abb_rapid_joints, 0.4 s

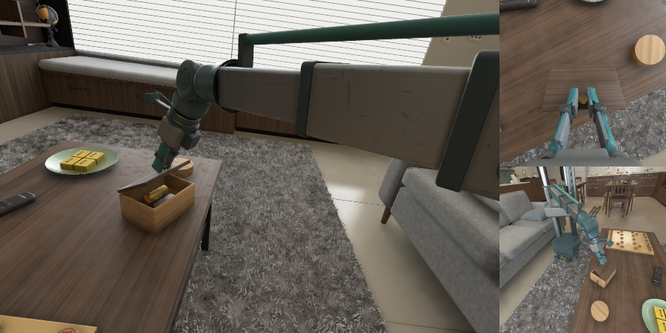R joints -26 83 125 145 11 -59 153, 769 387 145, 29 33 -90, 75 -67 0, 15. Torso joints 373. Base. Camera 184 367 441, 85 -29 -45, -26 -96 12
MoveAbsJ [-25.6,82.6,125.0,145.2,11.5,-59.0,153.4], vmax, fine, tool0;
g_MoveTo 15.4;
Set_torso [373.5];
Set_base [0.0,0.0,0.0];

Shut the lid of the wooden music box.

MoveAbsJ [-23.2,76.4,99.1,119.0,25.0,-41.4,141.3], vmax, fine, tool0;
g_MoveTo 13.0;
Set_base [-0.1,0.0,0.0];
